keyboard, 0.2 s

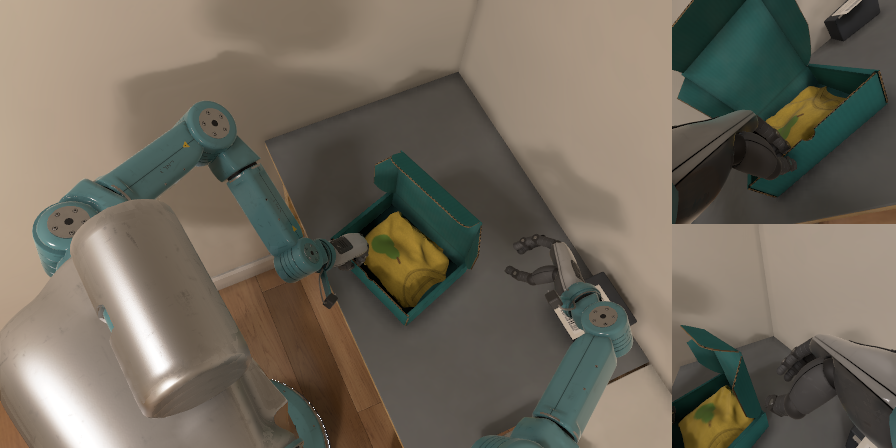R 334 1034 426, -64 68 36, 45 -5 89, 33, tips 15 23 124, 21 71 125, 4 71 125. L 36 1199 484, 8 99 6, -75 10 -65, 0, tips 15 -42 124, 21 -55 125, 4 -55 125. Base. Camera 1254, 0 90 43, 100 0 0

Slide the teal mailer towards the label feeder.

R> x1 L> d1 s3 thumb -1 1 0 index 0 1 -1 middle 0 0 -1
